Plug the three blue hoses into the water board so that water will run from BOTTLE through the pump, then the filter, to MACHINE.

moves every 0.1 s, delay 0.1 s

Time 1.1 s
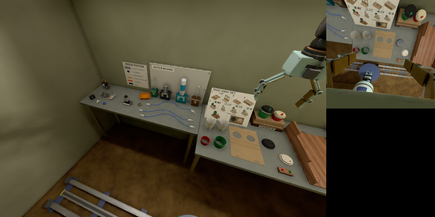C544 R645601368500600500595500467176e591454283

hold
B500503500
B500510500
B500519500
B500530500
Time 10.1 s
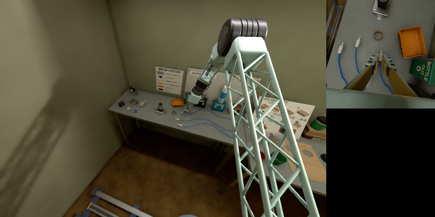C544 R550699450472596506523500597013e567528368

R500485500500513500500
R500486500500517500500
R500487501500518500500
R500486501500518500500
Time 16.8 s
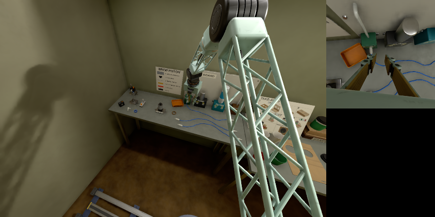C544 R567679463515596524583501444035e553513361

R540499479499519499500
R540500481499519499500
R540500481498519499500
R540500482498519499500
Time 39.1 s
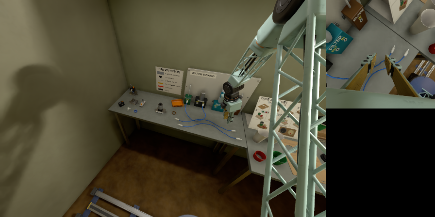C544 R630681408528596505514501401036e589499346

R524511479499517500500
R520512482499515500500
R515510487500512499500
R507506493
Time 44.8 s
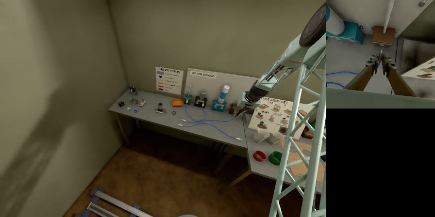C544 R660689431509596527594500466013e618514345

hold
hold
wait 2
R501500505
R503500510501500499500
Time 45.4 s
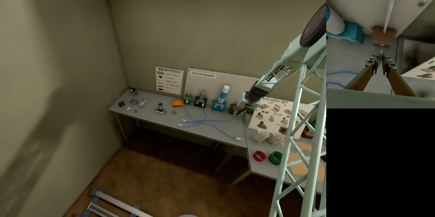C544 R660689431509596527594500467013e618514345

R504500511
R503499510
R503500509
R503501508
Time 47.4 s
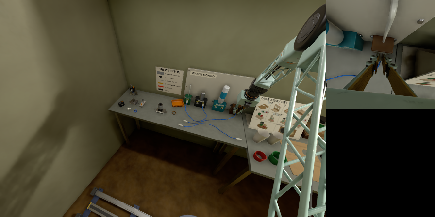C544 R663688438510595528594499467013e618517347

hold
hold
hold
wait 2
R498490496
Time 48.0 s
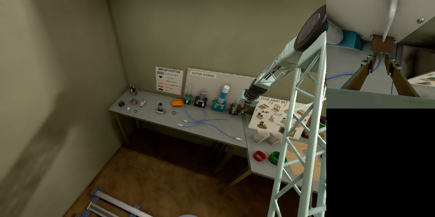C544 R663688438510596527594500467035e619518347

R496481492500499500500
R490478487500494500500
R482486485500488500500
R468490485499484500500
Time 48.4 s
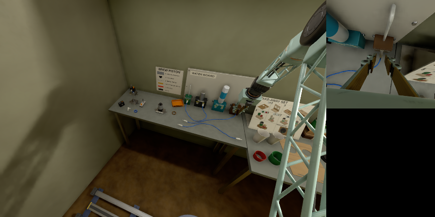C544 R660682434508596528596500473035e616509343

R455491486499483501500
R449494489499482501500
R449496491499482501500
R447498493499481501500
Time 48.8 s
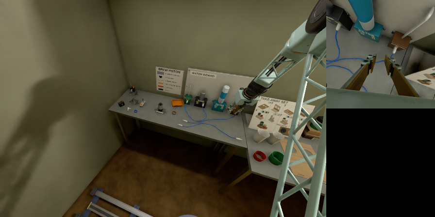C544 R644678429503595530600499494035e610503341

R447500494499481501500
R447500495499481502500
R447502496499482502500
R447503496499482502500
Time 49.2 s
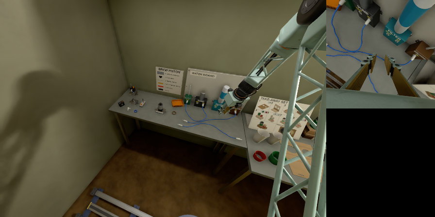C544 R619678426495596529597498525035e598498342

R447503496499481502500
R448503497499481502500
R447504498499481502500
R447505498499482501500
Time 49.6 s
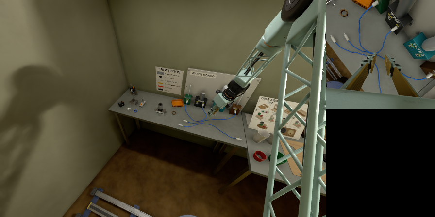C544 R599679425488596526588499547035e591497344

R448505498500482501500
R448506498500481502500
R448507498499481502500
R448510498499482502500
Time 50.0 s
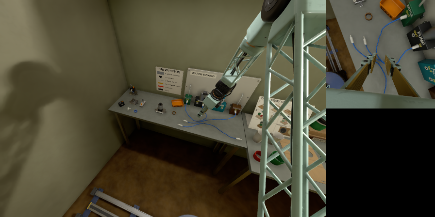C544 R574682424481596520570499572035e576499349

R451511498500483501500
R460512498500485501500
R470511499500488502500
R485506500500493502500
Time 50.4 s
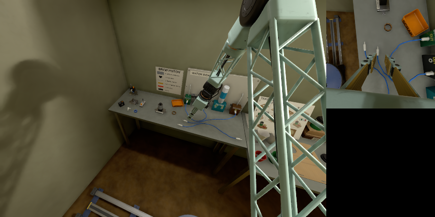C544 R554686423477596514551499586035e567503353

R496502500
hold
hold
hold
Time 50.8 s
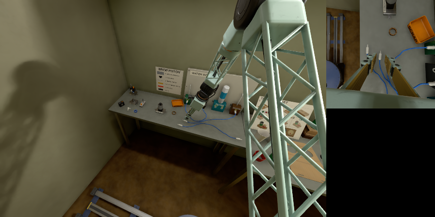C544 R552687423475596513547500588035e567503354

hold
hold
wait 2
R499514499500499500500
R499526499500498500500
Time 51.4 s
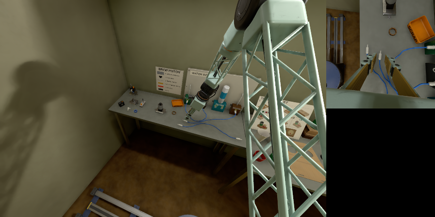C544 R552687423475596514547500588035e567503354

R499527500
R500517500
R500510500
R500507500
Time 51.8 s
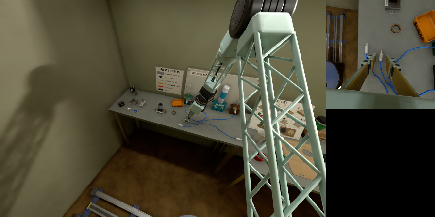C544 R552697422474596513546500589035e568510359

R500503500
hold
hold
hold
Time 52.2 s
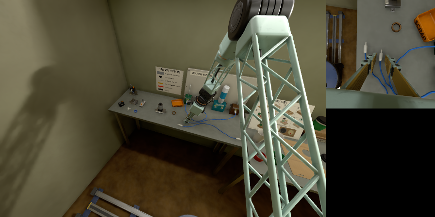C544 R552699422474596513546500589035e568512359

R500500500500500500465
hold
hold
hold
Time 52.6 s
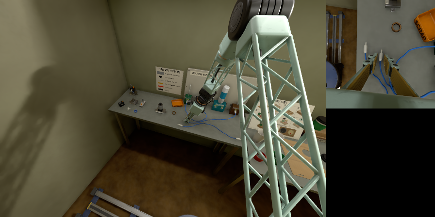C544 R552699422474596513546500589019e568512359

hold
hold
hold
hold
R502489500500504500500
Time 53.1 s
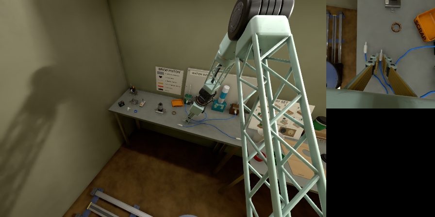C544 R552699422474596513546500589013e568512359

R506478501500508500500
R513471502500513500500
R520473505500517500500
R526477507500519500500
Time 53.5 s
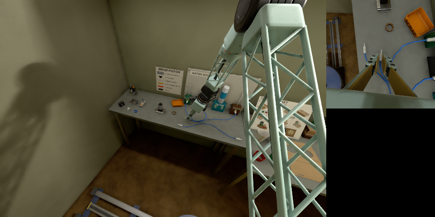C544 R556690423477596517559500581013e568505355

R531481507500519499500
R534487508499519499500
R534490508500518499500
R535493509500518499500
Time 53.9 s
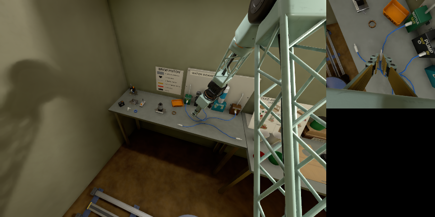C544 R569682426482596522579501561013e573499350

R535495509500519499500
R536496510500519499500
R536498510501519499500
R536500510500519499500
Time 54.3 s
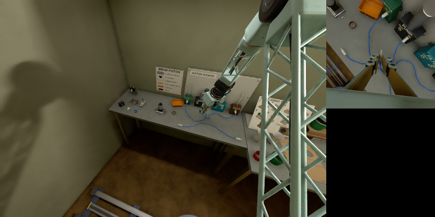C544 R584680430489596526593501537013e580498348

R536502510500519498500
R535504511500519498500
R534505511501519498500
R535506512501519499500
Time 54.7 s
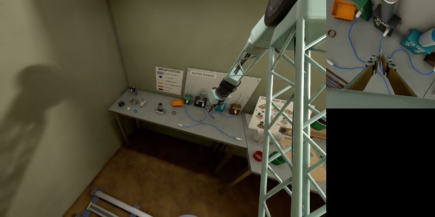C544 R600681435496596528600501510013e585501348

R534507513501519499500
R532510514500519499500
R529512515500519498500
R524513515501517498500
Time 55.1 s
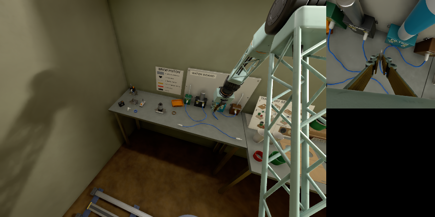C544 R614684441504596527598501482013e590506351

R516512513501513498500
R508508508501507498500
hold
hold
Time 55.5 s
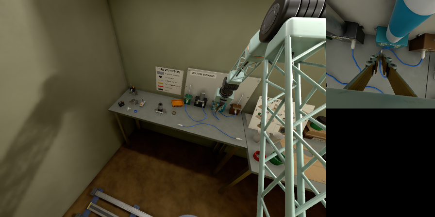C544 R620689445509596526594500466013e592513355

hold
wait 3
R499501499
hold
hold
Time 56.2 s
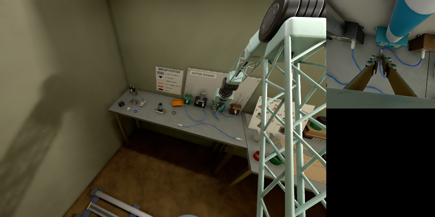C544 R619689445510596527594500467013e591512355

hold
hold
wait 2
R503499506499498500500
R506499512498497501500
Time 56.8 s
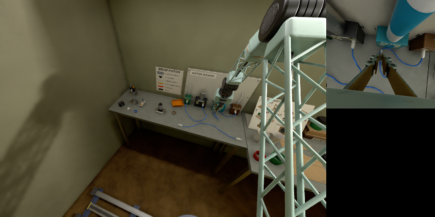C544 R619689445510596527594500467013e591512355

R506500513
R504500510
R503500508
R503500508
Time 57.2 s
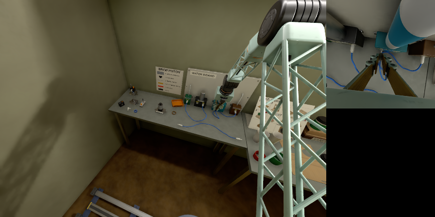C544 R622688450508597525595500469013e593516357

R503500509502500499500
R503499510
R504498511503500499500
R504498512504500499500
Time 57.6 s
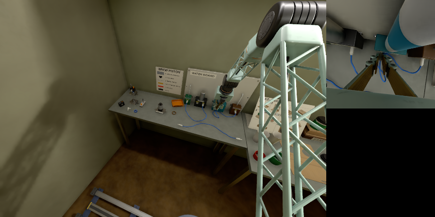C544 R622689452508597525595500469013e593517358

R504498511
R504498510
hold
hold
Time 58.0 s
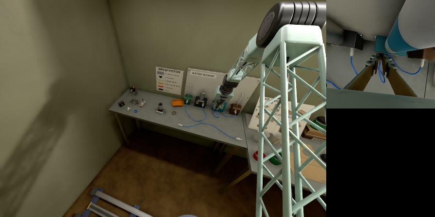C544 R622688453508596526595500469013e593517358

R502499503501500499500
R500500498500500500500
hold
R500500497
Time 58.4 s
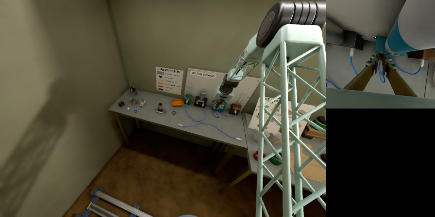C544 R622688453508596526595501469013e593517357

R500500497499500499500
hold
hold
R500500498499500501522
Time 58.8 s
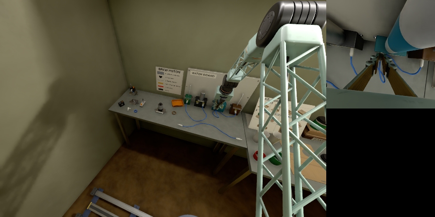C544 R622688453509596526595500469013e593517357

R500500499499500500500
hold
hold
hold
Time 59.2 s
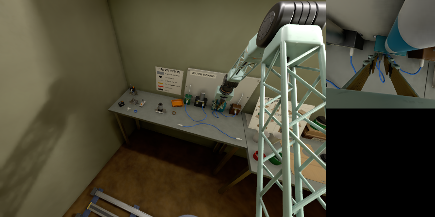C544 R622688452508596525595500469034e593517358

hold
hold
hold
R499490496
R497481491500499500500
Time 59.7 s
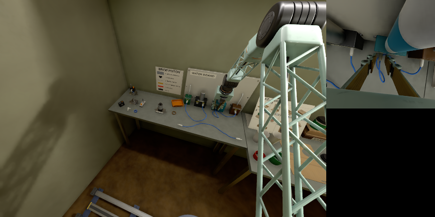C544 R622688452508596525595500469035e593516357

R492479485500494500500
R486486483500488500500
R477490480500484500500
R469490478500482501500
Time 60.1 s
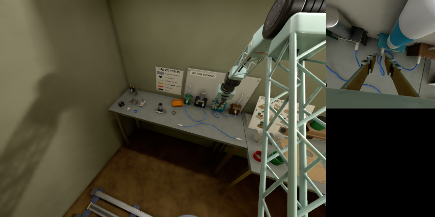C544 R619681447506596527598500478035e592509352

R464494478499481501500
R463496479499481501500
R461498481499481501500
R461499482499480501500
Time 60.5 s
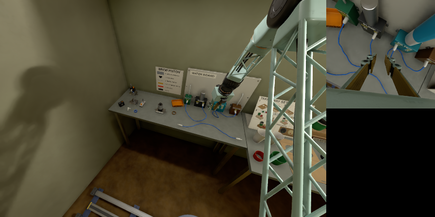C544 R605678438500596528600499505035e587501348

R461501482499480501500
R461502483499481502500
R460502484499481502500
R460503484499481502500
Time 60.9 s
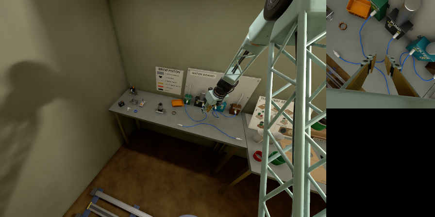C544 R588678430492596527594498533035e581497346

R460503484499481501500
R460504484499480501500
R460505485499480502500
R460506484499481502500
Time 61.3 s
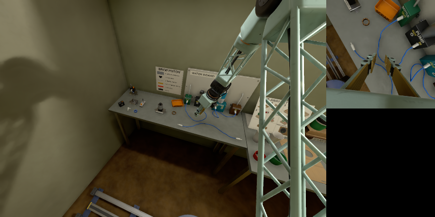C544 R571679423485596524581498558035e574495346

R461507485499481502500
R460508485499481501500
R461510485499481501500
R462511485500481502500
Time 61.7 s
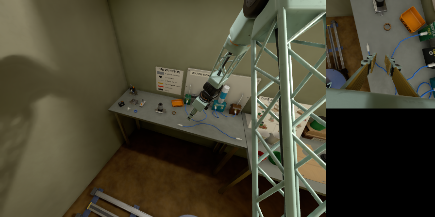C544 R552683416478596517559499581035e564496348

R470512488500484502500
R478511491499488501500
R488507495499493501500
hold
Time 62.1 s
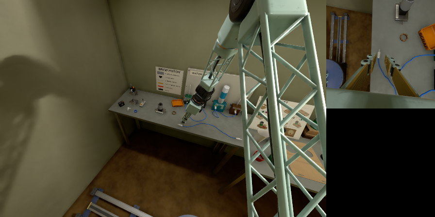C544 R541687411475596512542499591035e560499351

hold
hold
hold
hold
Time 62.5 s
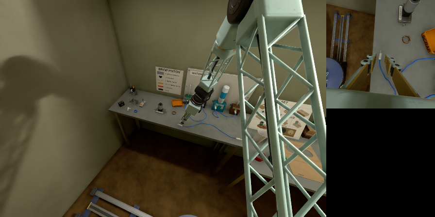C544 R540688411474596511540500592035e559499351

hold
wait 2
R499513500
R498525500
R498527500
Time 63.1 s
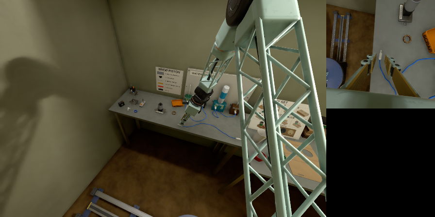C544 R540691411474596511540500592035e560501353

R499518499
R500510500
R500506500
R500502500
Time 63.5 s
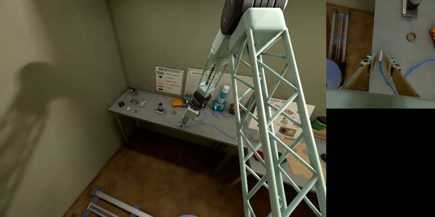C544 R539698411474596511540500592035e559507357

hold
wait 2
R500500500500500500465
hold
hold
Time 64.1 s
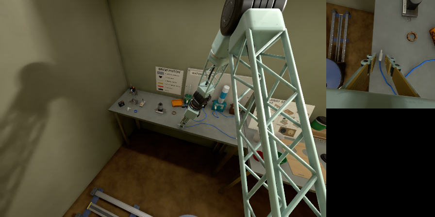C544 R539699411474596511540500592031e559508357

hold
hold
hold
hold
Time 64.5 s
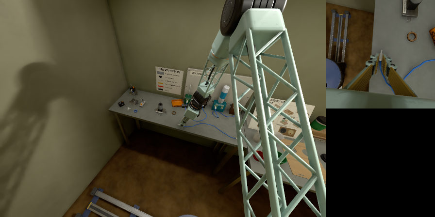C544 R540699411474596511540500592013e559508357

hold
R501489501500504500500
R503478503500508500500
R507473506500513500500
R510476511500516500500
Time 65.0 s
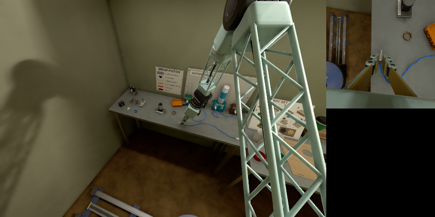C544 R541692412475596514547500588013e559504355

R512479515500517500500
R515481518500518500500
R517486520500518500500
R518489521500518500500
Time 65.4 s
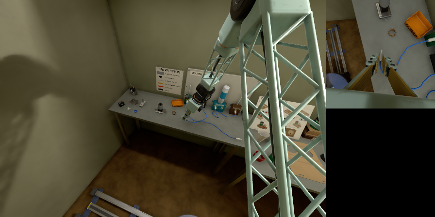C544 R546684418479596519569501573013e561498350

R519491521501518499500
R519493522501518499500
R519495523501518499500
R519497523500518499500
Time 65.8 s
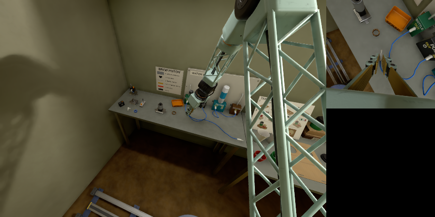C544 R554680427484596524585501552013e563497349

R519499523501518499500
R519500523501519499500
R519501523501519499500
R519503523501518499500
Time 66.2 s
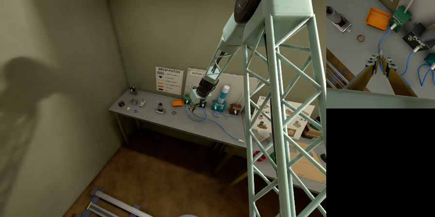C544 R563680437491596527596501527013e564499351

R518504523501518499500
R518505523501518499500
R518507522501519499500
R518509522501519499500
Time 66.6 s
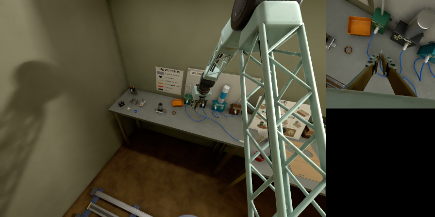C544 R571682447499596528600501501013e565504354

R516510523501518499500
R515512522501517498500
R512512518501515498500
R508510513501512499500
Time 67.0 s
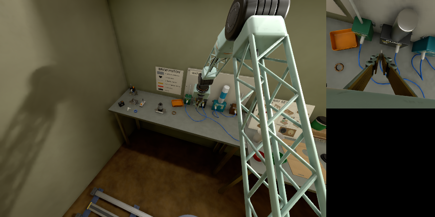C544 R577686457506596527597500475013e565512360

R504506507501507499500
hold
hold
hold
